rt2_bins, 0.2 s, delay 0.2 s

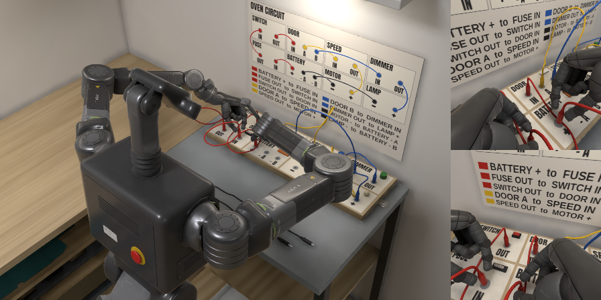R 563 129 71, -4 56 -83, 100 1 -4, 5, tips 15 32 125, 16 62 126, 6 43 71, -10 40 64, -22 40 56. L 564 208 69, -20 -52 -83, -94 34 1, 5, tips 15 -32 124, 16 -61 125, 6 -43 74, -10 -40 66, -21 -39 59. Base. Camera -477 -747 1186, 54 53 -65, 67 -74 -5

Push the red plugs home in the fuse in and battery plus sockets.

0 128 128 128 128 128 128 255 128 130 128 129 125 127 128 128 128 128 128 128 128 128 128 128 128 128 128 128 128 253 128 126 128 129 131 128 128 128 128 128 128 128 128 128 128 128 128 128
